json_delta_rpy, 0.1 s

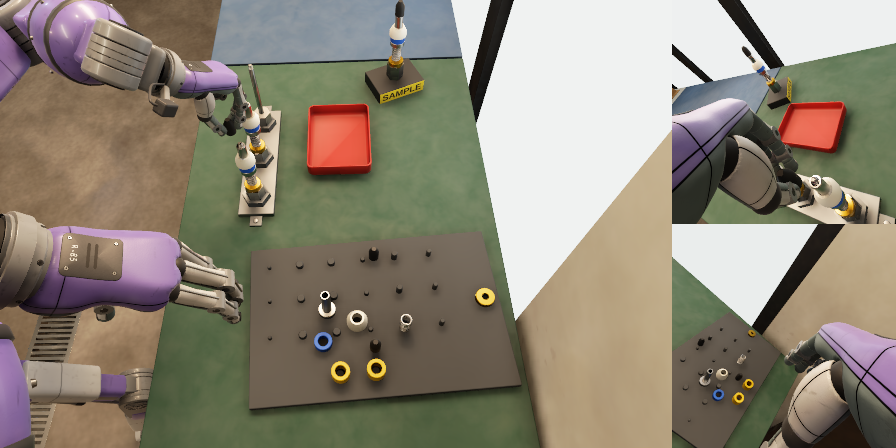R 417 -46 381, 0 0 -100, 100 0 0, 96, tips 15 -12 123, 21 106 124, 4 106 125, -13 107 122. L 459 328 211, 0 0 -100, -83 -56 0, 10, tips 15 -34 124, 23 -59 126, 6 -59 125, -10 -43 56. Base. Camera 559 -246 806, 6 51 -86, 98 -18 -4

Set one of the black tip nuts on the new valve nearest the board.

{"left": {"grip": 0.00}, "base": {"forward": 0.0, "left": 0.0, "turn_left": -0.1}}
